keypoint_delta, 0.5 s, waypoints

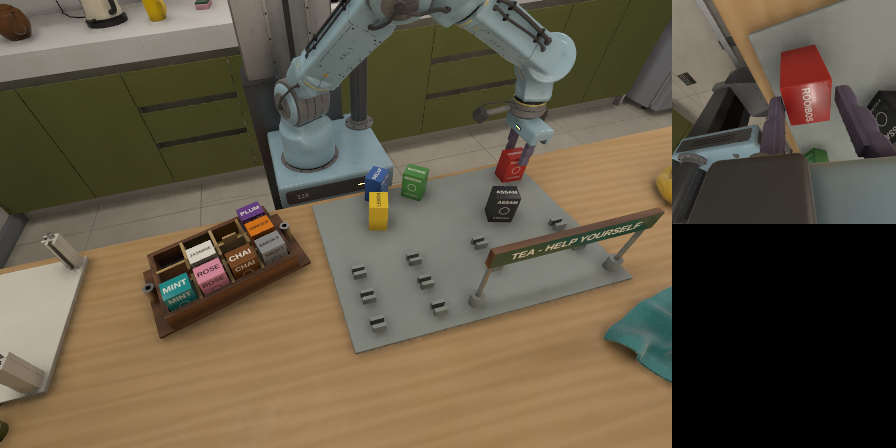R 375 478 672, 0 100 0, 17 0 -98, 45. Base. Camera 555, -4 72 69, 100 6 0

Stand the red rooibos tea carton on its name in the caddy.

R500502500502501490498500508
